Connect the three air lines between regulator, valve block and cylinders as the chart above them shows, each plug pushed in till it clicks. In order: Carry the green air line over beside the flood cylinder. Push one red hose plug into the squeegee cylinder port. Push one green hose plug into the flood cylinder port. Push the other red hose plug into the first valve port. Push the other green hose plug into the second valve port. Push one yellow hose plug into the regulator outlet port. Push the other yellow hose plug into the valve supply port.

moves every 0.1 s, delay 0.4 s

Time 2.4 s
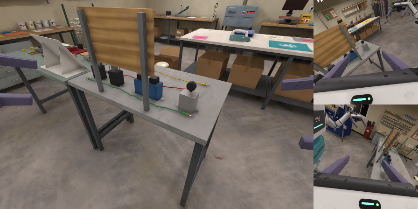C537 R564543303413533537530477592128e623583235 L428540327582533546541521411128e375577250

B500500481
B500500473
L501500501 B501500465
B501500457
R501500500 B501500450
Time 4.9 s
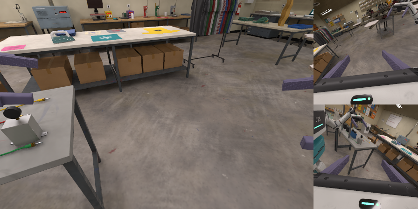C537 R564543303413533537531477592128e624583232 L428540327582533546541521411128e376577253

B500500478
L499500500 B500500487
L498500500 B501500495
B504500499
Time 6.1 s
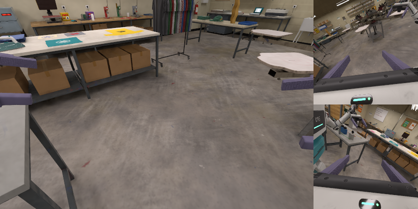C537 R564543303413533537531477592128e624583237 L428540327582533546541521411128e375577252

B557499494
B561500494
B565500494
R499500501 B567500494
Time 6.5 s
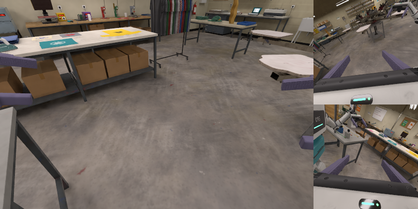C537 R564543303413533537531477592128e624583238 L428540327582533546541521411128e375577253

B569499494
B571499493
B572500493
B571500493
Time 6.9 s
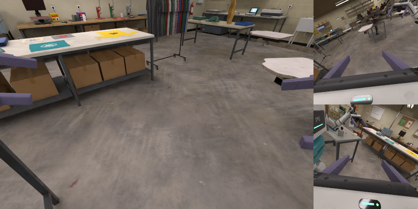C537 R564543303413533537531477592128e624583239 L428540327582533546541521411128e375577254

B570500494
B569499494
B567499494
B565500494
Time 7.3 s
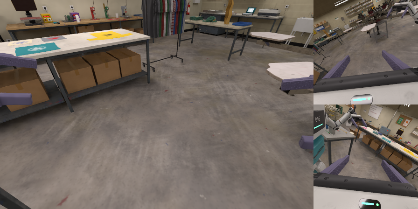C537 R564543303413533537531477592128e624583239 L428540327582533546541521411128e375577254

B561500494
B557500494
B553499495
B548500495
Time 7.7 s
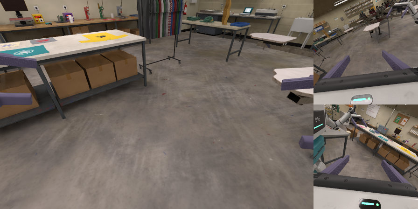C537 R564543303413533537531477592128e624583238 L428540327582533546541521411128e375577254

B543500496
L500500499 B537500497
B530500497
B524500497
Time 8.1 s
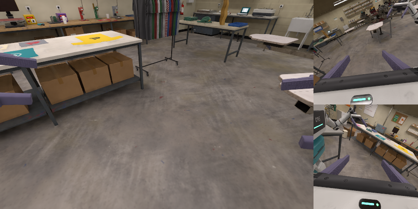C537 R564543303413533537530477592128e624583237 L428540327582533546541521411128e375577253

B517500498
B510500499
B504500501
B501500505
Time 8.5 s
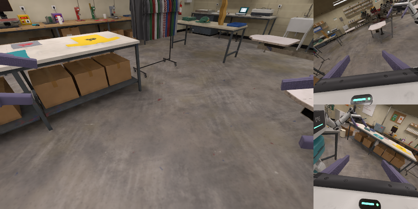C537 R564543303413533537530477592128e624583236 L428540327582533546541521411128e375577251

B502500513
B504500522
B506500530
L499500500 B508500538
